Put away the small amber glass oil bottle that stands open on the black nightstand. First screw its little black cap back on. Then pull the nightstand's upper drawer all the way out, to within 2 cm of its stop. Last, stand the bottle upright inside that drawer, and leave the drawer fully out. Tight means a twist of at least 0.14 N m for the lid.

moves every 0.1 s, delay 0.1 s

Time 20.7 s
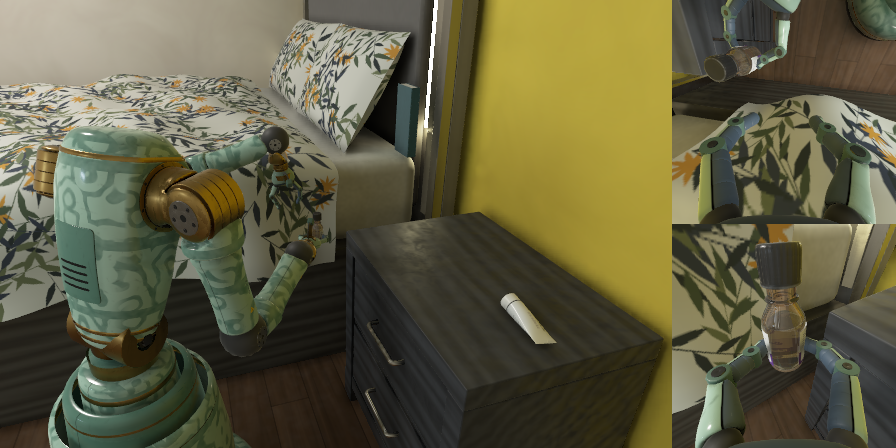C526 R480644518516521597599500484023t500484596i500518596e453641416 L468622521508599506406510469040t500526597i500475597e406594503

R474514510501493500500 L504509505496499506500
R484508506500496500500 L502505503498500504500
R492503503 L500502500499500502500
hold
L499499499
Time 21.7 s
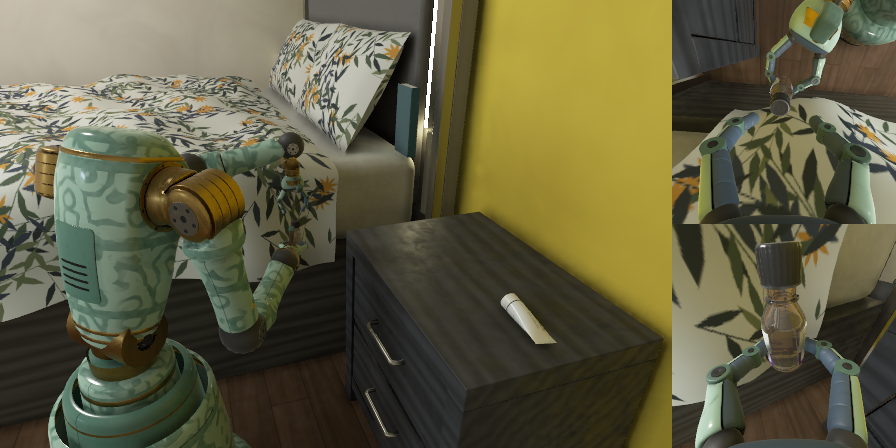C526 R470650522508520598600500492023t500484596i500518596e453641418 L470626522500600500405500467040t500526597i500475597e411591501

R512495499500502500500
R523491499500504500500
R531487499500506500500
R538480499501508499500
R541476499500508499500
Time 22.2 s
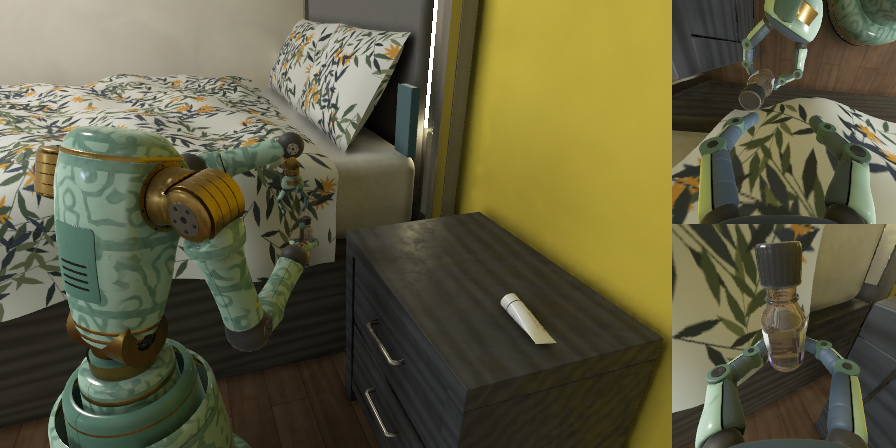C526 R481646521514520597599500486023t500484596i500518596e457640420 L470626523500600500405500467040t500526597i500475597e411591501

R543476499500508500500
R545480499500509500500
R548489499500509500500
R548496499500509500500
R542499499500508500500
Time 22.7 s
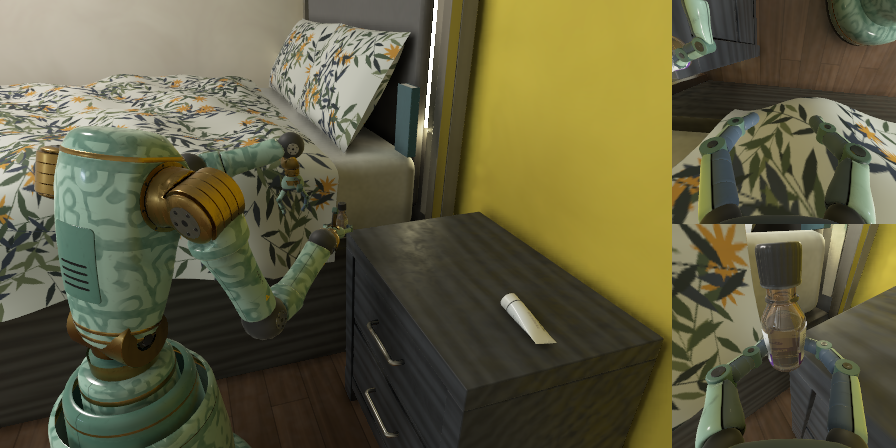C526 R506637521529520593595500470023t500484596i500518596e466636426 L470626523500600500405500467040t500526597i500475597e411591501

R534500499500507500500
R522503499
R511506499500502500500
R503507499
R500506499
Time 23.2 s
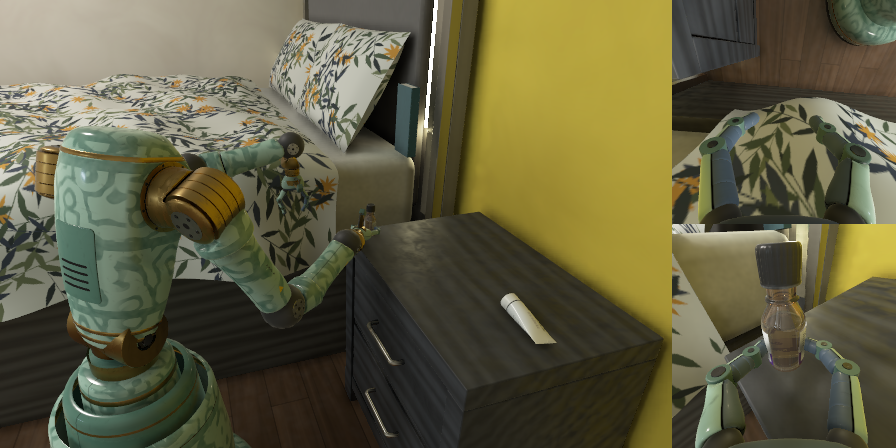C526 R520639521537520591593500462023t500484596i500518596e471634428 L470626522500600500405500467040t500526597i500475597e411591501

hold
R499500500t500525487i500464477
Rt500509497i500485495
Rt500499500i500501500
Rt500497500i500502500
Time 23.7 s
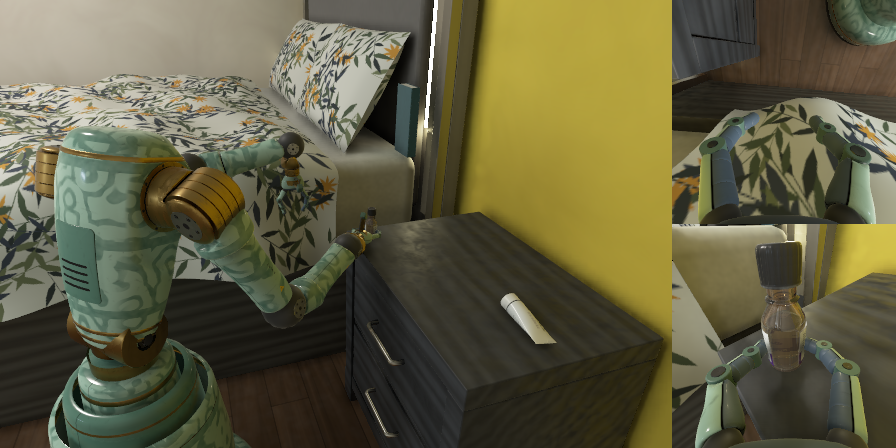C526 R520641521537520591592500462024t500484596i500518597e471634428 L470626522500600500405500467040t500526597i500475597e411591501

Rt500496500i500504500
Rt500492500i500506500
hold
Ri500503500
hold
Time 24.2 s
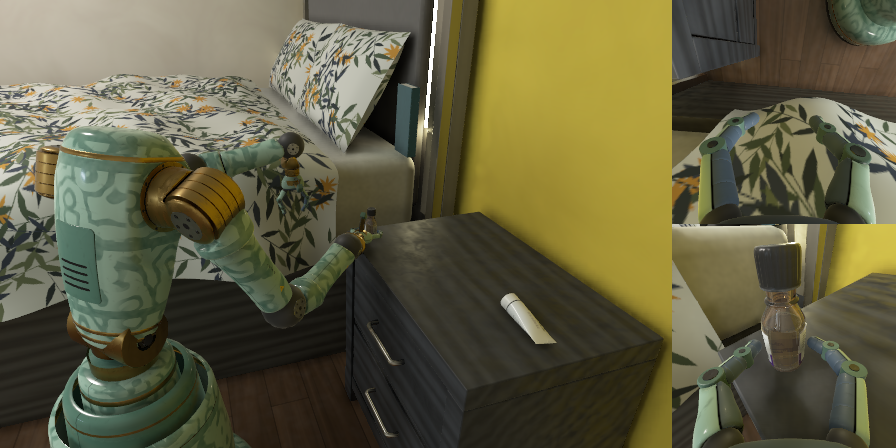C526 R520641521537520591592500462040t500475596i500525597e471634428 L470626522500600500405500467040t500526597i500475597e411591501

hold
hold
hold
R500499501
R501499502
hold
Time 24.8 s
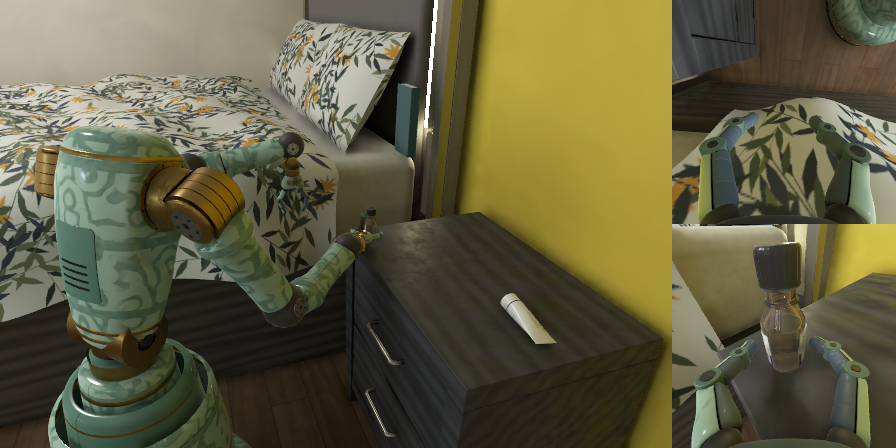C526 R521641522537520591592500462041t500474596i500525597e472634428 L470626522500600500405500467040t500526597i500475597e411591501

hold
R499498500
Rt500512501i500488500
hold
Rt500512500i500488500
Rt500508497i500486495
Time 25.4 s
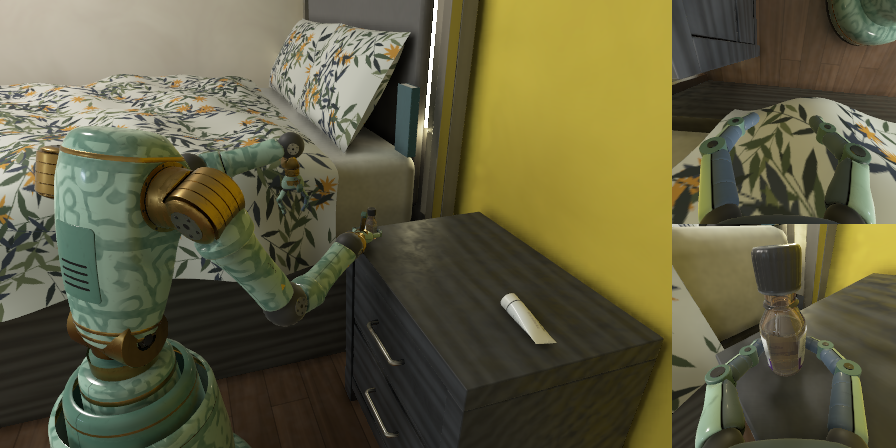C526 R521641522537520591592500462028t500481598i500520598e472633428 L470626522500600500405500467040t500526597i500475597e411591501

Rt500520490i500468482
Rt500530480i500458465
Rt500532479
Rt500533478i500459466
Rt500532479
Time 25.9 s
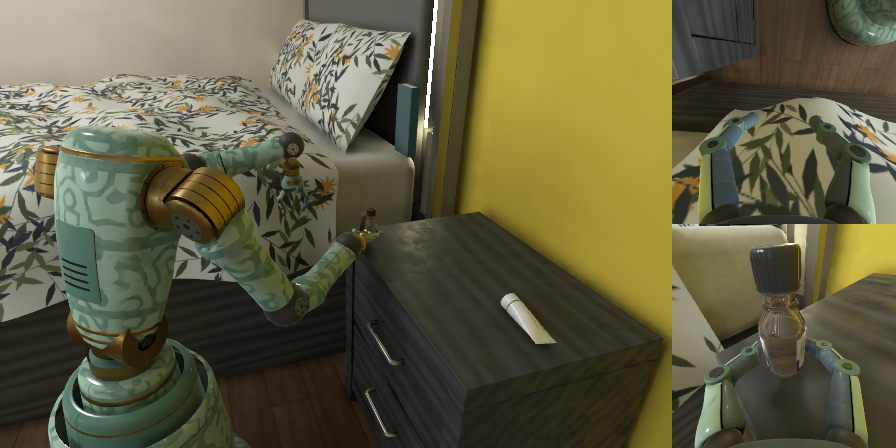C526 R521641522537520591592500462024t500482596i500518596e472633428 L470626522500600500405500467040t500526597i500475597e411591501

hold
hold
R498493500
R494488499
R480488499500497499500
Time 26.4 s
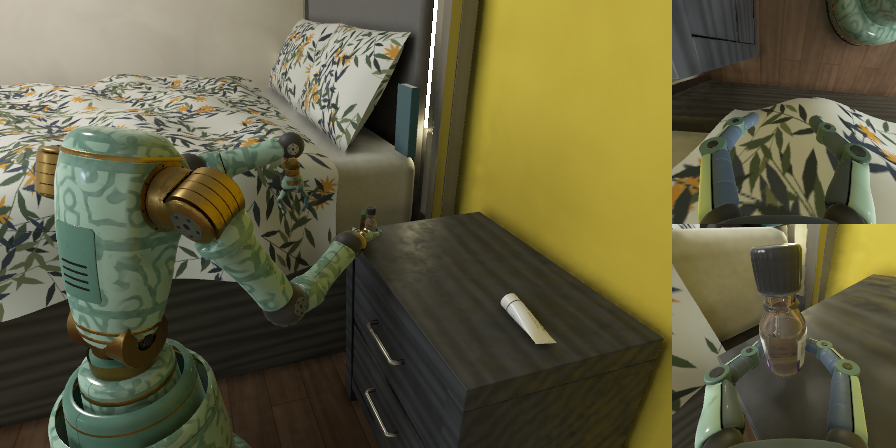C526 R520639522537520591593500462024t500482596i500518596e471634429 L470626522500600500405500467040t500526597i500475597e411591501

R466491499500494500500
R455495500500492500500e484508491
R450499500501491500500
R450507500501491500500
R452515500500491500500
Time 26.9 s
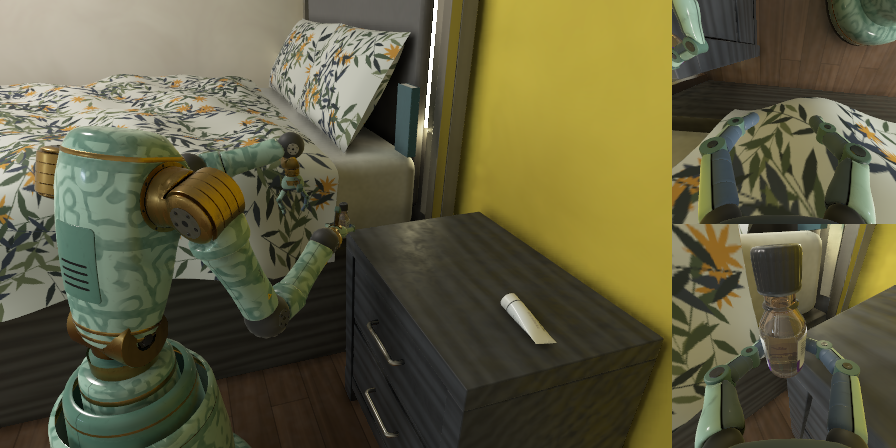C526 R497638522524520595597500475024t500482596i500518596e461638424 L470626522500600500405500467040t500526597i500475597e411591501

R454520499500492500500
R456523499500492500500
R459520500500492500500
R464514500500493499500
R473508499500495500500
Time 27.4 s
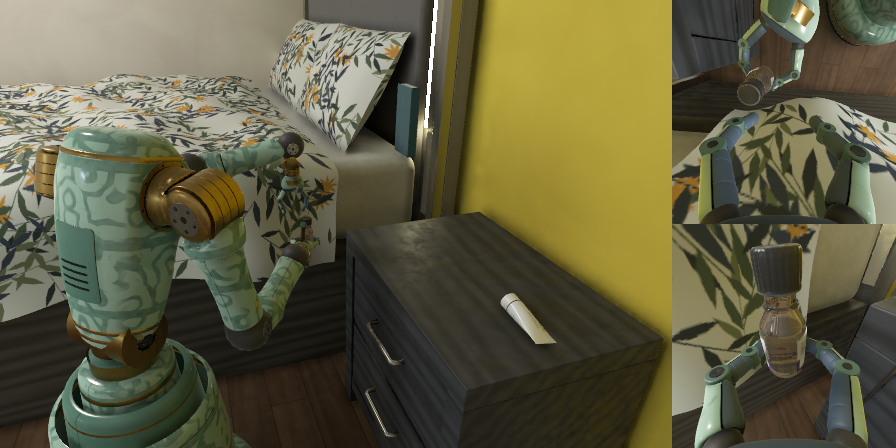C526 R475649522510520597599500489024t500482596i500518596e454640419 L470626523500600500405500467040t500526597i500475597e411591501

R482504499500497500500
R491501500500498500500
hold
hold
R499499499
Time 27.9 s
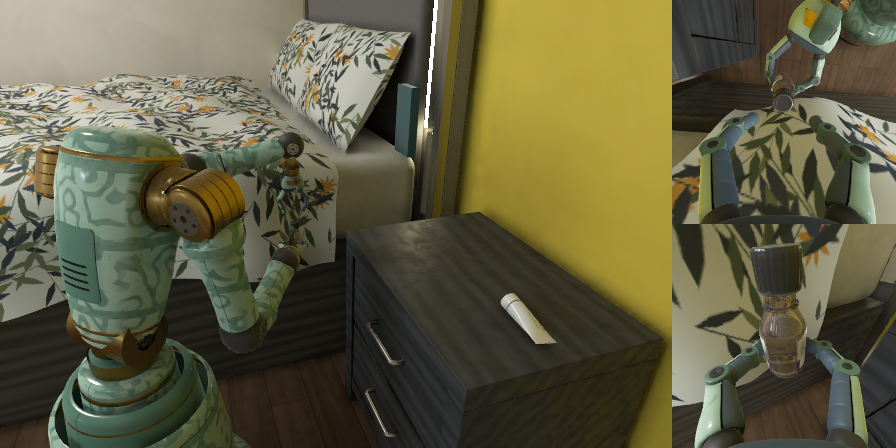C526 R470650522507520598600500493024t500482596i500518596e453641418 L470626523500600500405500467040t500526597i500475597e411591501

hold
hold
hold
L499500500500494500500
L499501500500486499500
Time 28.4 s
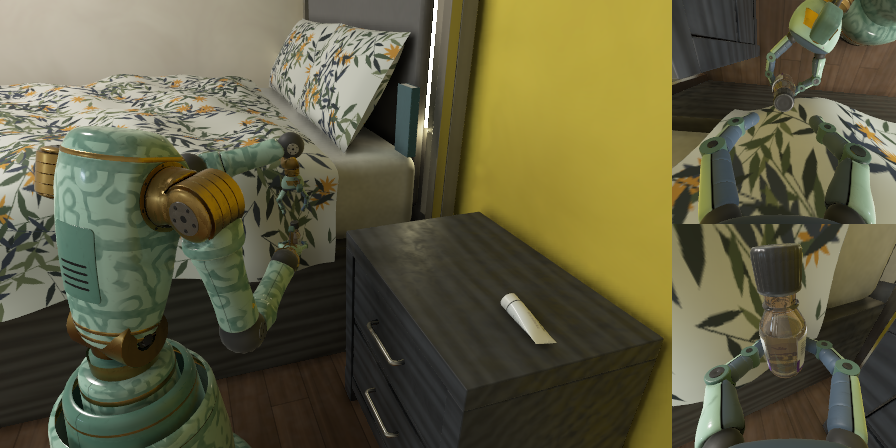C526 R470650522507520598600500493024t500482596i500518596e453641418 L470626523500600500407500464040t500526597i500475597e411591501

L499502499500474499500
L499503499500463500500
L499505499500456500500
L499506499500452500500
L499505499500450500500
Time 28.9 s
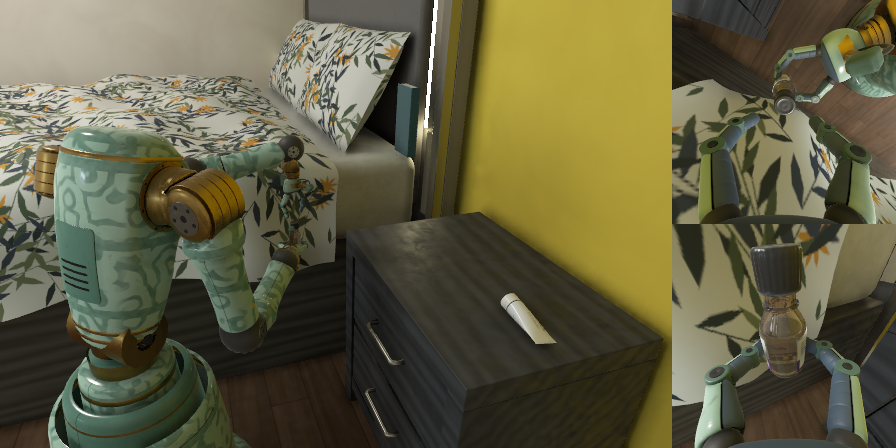C526 R470650522507520598600500493024t500482596i500518596e453641418 L470628523500600500450500413040t500526597i500475597e412594499

L499505499500450500500
L499506499500450500500
L499506499500450500500t500498500i500502500
L499505499500451500500t500499500i500501500e502503497
L498505499500451500500e501503498
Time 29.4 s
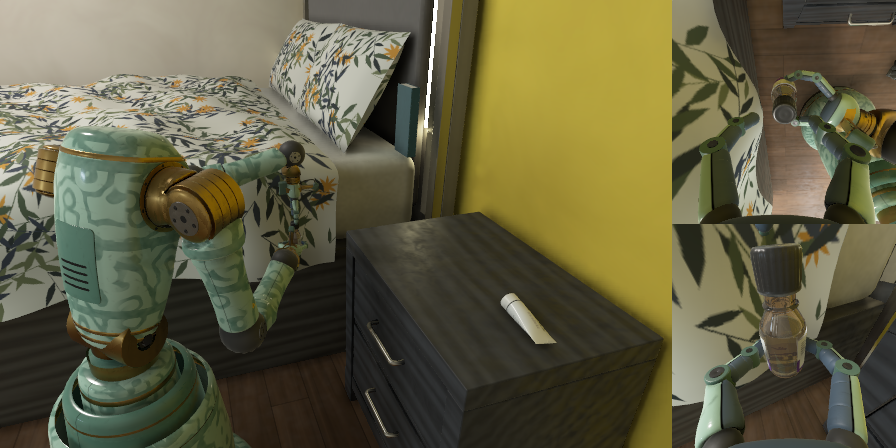C526 R470650522507520598600500493024t500482596i500518596e453641418 L470632523500600500538500408038t500525597i500476597e413598496

L498505500500450500500
L499506499501450500500t500499500i500502500
L499506499501453500500t500492499i500511498
L499506499500458500500t500499500i500501500
L499505499500469500500t500501500i500499500
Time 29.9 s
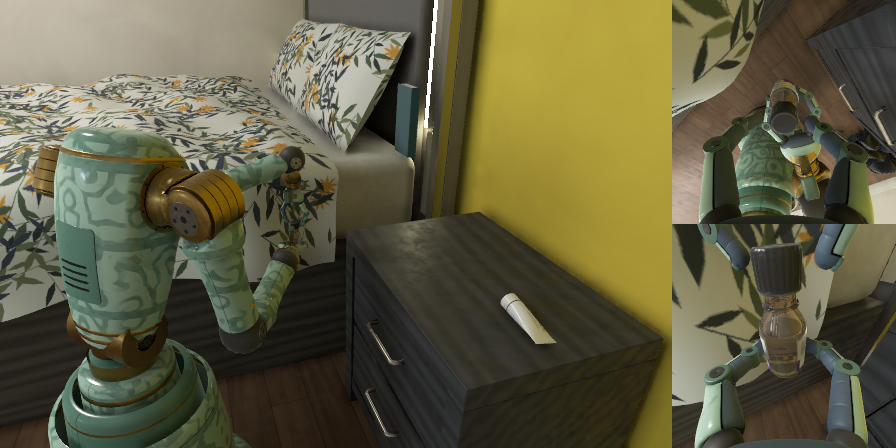C526 R470650522507520598600500493024t500482596i500518596e453641418 L470635523499600500595501470028t500520596i500482596e414601494

L499503499500480500500t500502500
L498501499500490500500
hold
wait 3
Lt500496499i500506499
Lt500484496i500522493
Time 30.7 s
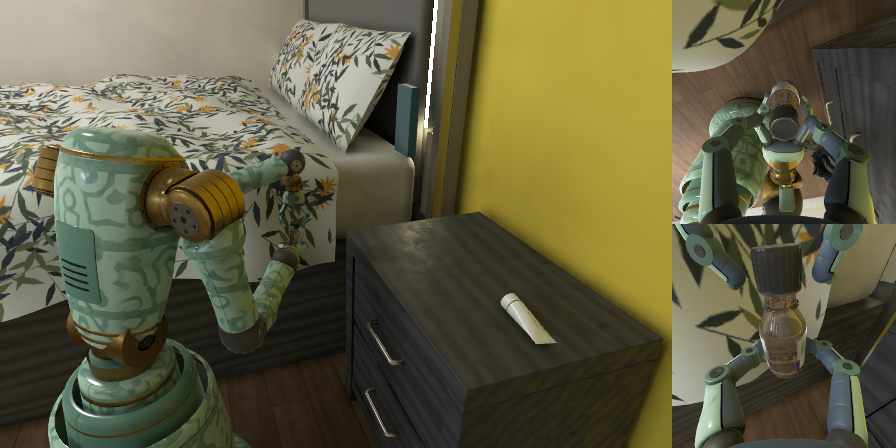C526 R470650522507520598600500493024t500482596i500518596e453641418 L470637523499600500599501488033t500522596i500478597e415601493

Lt500493499i500510498
Lt500503501i500496501
Lt500490497i500515495
Lt500477489i500531481
Lt500470480i500538466
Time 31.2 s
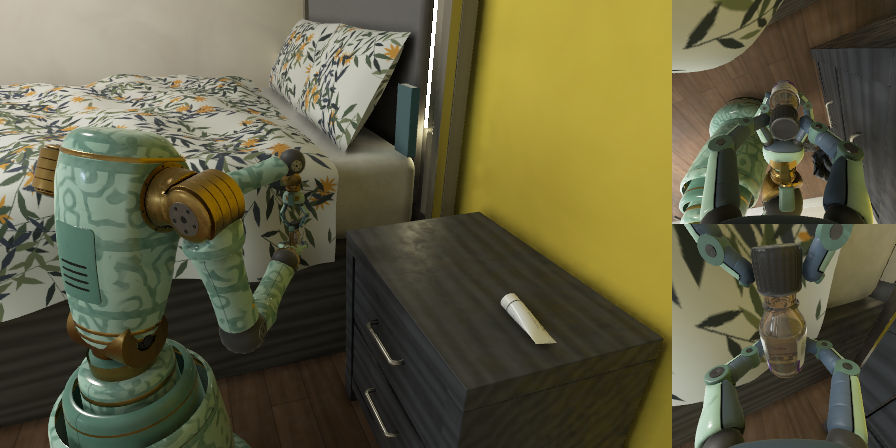C526 R470650522507520598600500493024t500483596i500518596e453641418 L470636523499600500599501488018t500516595i500486595e415601493

Li500537467
Lt500470480i500537467
hold
Lt500471481
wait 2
L499499499500522499500
